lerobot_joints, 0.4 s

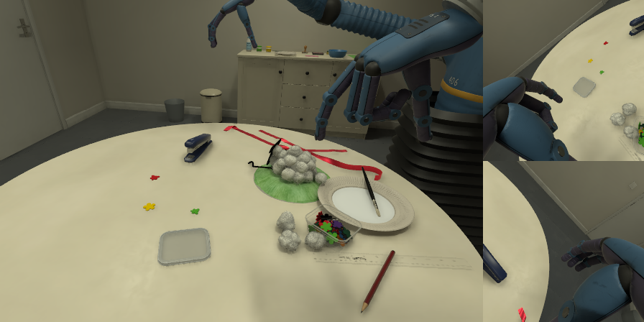R joints 111 10 -82 74 -114 86 -117, 874 127 338, 0 0 -100, 100 0 0, 116, tips 15 -27 139, 23 111 142, 6 111 142, -11 111 137. L joints 18 73 28 104 78 -93 15, 570 710 291, -1 -13 -99, -100 -9 2, 85, tips 15 27 139, 15 -111 142, 6 -34 81, -9 -32 71. Torso joints 239. Camera 692 1078 433, 13 -87 -48, -99 -16 2
{"right_j1.pos": 110.5, "right_j2.pos": 10.3, "right_j3.pos": -82.5, "right_j4.pos": 74.3, "right_j5.pos": -114.2, "right_j6.pos": 86.0, "right_j7.pos": -116.7, "right_grip.pos": 100, "right_thumb_x.pos": 15.0, "right_thumb_y.pos": -27.0, "right_thumb_z.pos": 138.7, "right_index_x.pos": 23.1, "right_index_y.pos": 110.7, "right_index_z.pos": 142.2, "right_middle_x.pos": 6.1, "right_middle_y.pos": 111.0, "right_middle_z.pos": 142.1, "right_ring_x.pos": -10.6, "right_ring_y.pos": 111.5, "right_ring_z.pos": 137.5, "left_j1.pos": 17.6, "left_j2.pos": 73.4, "left_j3.pos": 28.2, "left_j4.pos": 104.2, "left_j5.pos": 78.1, "left_j6.pos": -93.4, "left_j7.pos": 14.8, "left_grip.pos": 73, "left_thumb_x.pos": 15.0, "left_thumb_y.pos": 27.0, "left_thumb_z.pos": 138.7, "left_index_x.pos": 15.0, "left_index_y.pos": -111.0, "left_index_z.pos": 142.1, "left_middle_x.pos": 6.1, "left_middle_y.pos": -34.0, "left_middle_z.pos": 80.8, "left_ring_x.pos": -8.9, "left_ring_y.pos": -31.7, "left_ring_z.pos": 70.8, "t1.pos": 238.9}

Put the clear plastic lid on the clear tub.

{"right_j1.pos": 110.7, "right_j2.pos": 10.3, "right_j3.pos": -82.4, "right_j4.pos": 74.3, "right_j5.pos": -114.1, "right_j6.pos": 86.1, "right_j7.pos": -116.7, "right_grip.pos": 100, "right_thumb_x.pos": 15.0, "right_thumb_y.pos": -27.0, "right_thumb_z.pos": 138.7, "right_index_x.pos": 23.1, "right_index_y.pos": 110.7, "right_index_z.pos": 142.2, "right_middle_x.pos": 6.1, "right_middle_y.pos": 110.9, "right_middle_z.pos": 142.1, "right_ring_x.pos": -10.6, "right_ring_y.pos": 111.5, "right_ring_z.pos": 137.5, "left_j1.pos": 27.0, "left_j2.pos": 72.1, "left_j3.pos": 13.5, "left_j4.pos": 99.8, "left_j5.pos": 75.4, "left_j6.pos": -87.9, "left_j7.pos": 18.1, "left_grip.pos": 73, "left_thumb_x.pos": 15.1, "left_thumb_y.pos": 26.8, "left_thumb_z.pos": 138.8, "left_index_x.pos": 14.9, "left_index_y.pos": -111.0, "left_index_z.pos": 142.1, "left_middle_x.pos": 6.1, "left_middle_y.pos": -34.0, "left_middle_z.pos": 80.7, "left_ring_x.pos": -9.0, "left_ring_y.pos": -31.7, "left_ring_z.pos": 71.5, "t1.pos": 237.5}
